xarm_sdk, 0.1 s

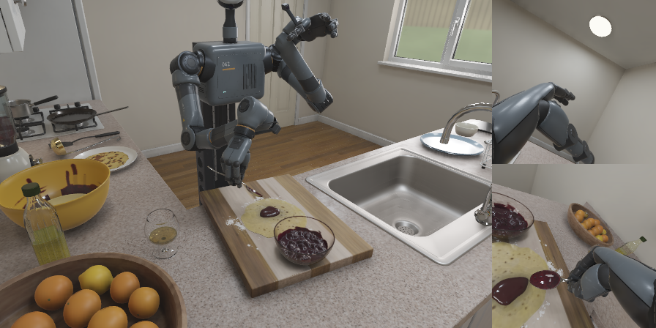R 580 -277 133, 0 0 -100, 46 -89 0, 0, tips 16 43 122, 24 52 124, 6 51 123, -14 43 56. L 563 -29 549, 55 -81 -21, -81 -47 -36, 96, tips 17 13 122, 29 -106 124, 6 -107 125, -18 -107 121. Camera 1288 -695 602, -76 48 -45, 53 85 1
right.set_servo_cartesian([580.4, -277.3, 133.1, -180.0, 0.2, 27.4])
right.set_gripper_position(0)
right.move_thumb(16.4, 43.1, 122.2)
right.move_index(23.9, 51.9, 124.3)
right.move_middle(5.6, 50.5, 123.3)
right.move_ring(-13.6, 42.8, 56.1)
left.set_servo_cartesian([563.2, -29.4, 548.9, -120.6, -65.6, -117.2])
left.set_gripper_position(850)
left.move_thumb(16.8, 12.6, 122.0)
left.move_index(29.1, -105.9, 123.5)
left.move_middle(5.6, -106.9, 124.6)
left.move_ring(-18.0, -107.0, 121.0)

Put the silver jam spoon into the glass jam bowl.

right.set_servo_cartesian([590.6, -276.5, 138.9, -180.4, -0.1, 29.6])
right.move_thumb(17.7, 52.1, 119.2)
right.move_index(23.0, 45.6, 121.8)
right.move_middle(5.6, 47.1, 121.7)
right.move_ring(-13.4, 42.3, 56.2)
left.set_servo_cartesian([563.1, -29.4, 549.0, -120.5, -65.6, -117.2])
